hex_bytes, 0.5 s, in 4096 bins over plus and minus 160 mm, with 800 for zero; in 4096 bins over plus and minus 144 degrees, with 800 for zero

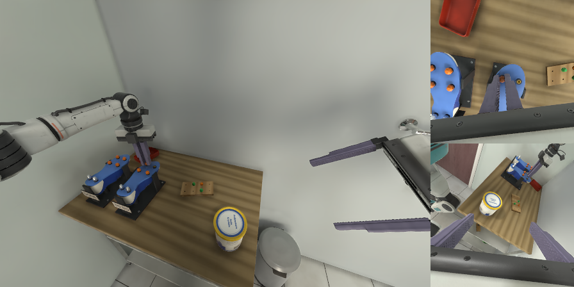R 250 267 214, -74 62 26, 3 -36 93, 128. L -299 416 485, 0 100 0, 100 0 1, 12. Base. Camera 538, 0 55 83, 100 0 0

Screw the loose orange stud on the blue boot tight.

800800800800800800000800800800800800779C96800800800
